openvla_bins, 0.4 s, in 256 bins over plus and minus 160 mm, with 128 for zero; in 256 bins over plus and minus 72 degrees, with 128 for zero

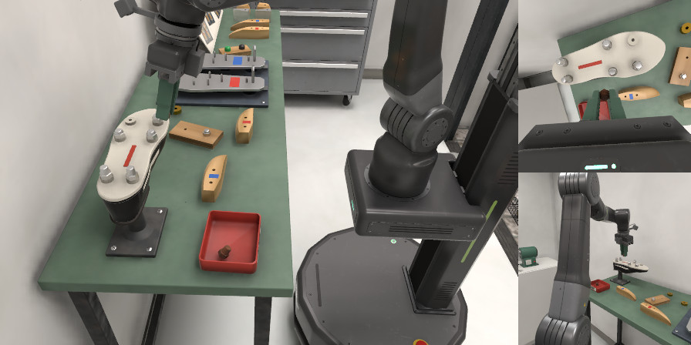R -158 -107 687, -26 80 54, 16 -52 84, 16. Base. Camera 595, 2 -76 -65

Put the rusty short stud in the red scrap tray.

187 169 102 122 86 124 0 128 128 128
